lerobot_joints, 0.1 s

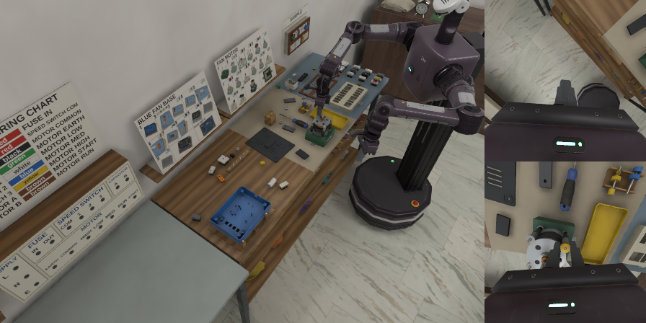R joints 95 12 -105 67 -78 10 174, 570 -61 145, 1 0 -100, -48 -88 -1, 19. L joints 122 65 -120 101 -80 3 120, 512 375 237, 20 6 -98, -7 -99 -8, 0. Torso joints 758. Base. Camera 1080 1348 1440, -3 -65 -76, -99 11 -6
{"right_j1.pos": 95.2, "right_j2.pos": 12.1, "right_j3.pos": -105.3, "right_j4.pos": 67.0, "right_j5.pos": -78.2, "right_j6.pos": 9.5, "right_j7.pos": 174.0, "right_grip.pos": 17, "left_j1.pos": 121.7, "left_j2.pos": 64.8, "left_j3.pos": -119.5, "left_j4.pos": 101.1, "left_j5.pos": -79.5, "left_j6.pos": 3.0, "left_j7.pos": 119.5, "left_grip.pos": 0, "t1.pos": 758.4, "forward.pos": 0.0, "left.pos": 0.0, "turn_left.pos": 0.0}

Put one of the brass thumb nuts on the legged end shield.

{"right_j1.pos": 95.3, "right_j2.pos": 12.0, "right_j3.pos": -105.3, "right_j4.pos": 67.0, "right_j5.pos": -78.2, "right_j6.pos": 9.6, "right_j7.pos": 173.9, "right_grip.pos": 31, "left_j1.pos": 121.7, "left_j2.pos": 64.8, "left_j3.pos": -119.5, "left_j4.pos": 101.1, "left_j5.pos": -79.5, "left_j6.pos": 3.0, "left_j7.pos": 119.6, "left_grip.pos": 0, "t1.pos": 758.4, "forward.pos": 0.0, "left.pos": 0.0, "turn_left.pos": 0.0}
